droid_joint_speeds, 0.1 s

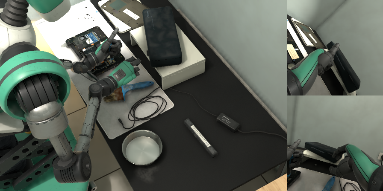R joints 29 23 -55 105 111 36 -69, 533 52 146, 57 48 -67, 79 -7 61, 32, tips 15 23 125, 24 70 125, 6 70 125, -10 40 66, -21 39 59. L joints 11 15 -19 90 55 34 47, 574 176 128, 84 -54 2, -54 -84 -2, 0, tips 67 -94 80, 23 -42 59, 5 -41 60, -12 -35 50, -29 -44 57. Torso joints 7. Camera 126 -988 1412, 24 56 -79, 88 -47 -6

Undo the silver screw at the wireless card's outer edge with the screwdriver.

[0.00, 0.00, 0.00, 0.00, 0.00, 0.00, -0.01, 0.67, 0.000, 0.000, 0.000, 0.000, 0.000, 0.000, 0.000, 0.000, 0.000, 0.000, 0.000, 0.000, 0.000, 0.000, 0.000, 0.00, 0.14, -0.06, 0.05, -0.03, -0.02, 0.13, 1.00, 0.000, 0.000, 0.000, 0.000, 0.000, 0.000, 0.000, 0.000, 0.000, 0.000, 0.000, 0.000, 0.000, 0.000, 0.000, 0.000]
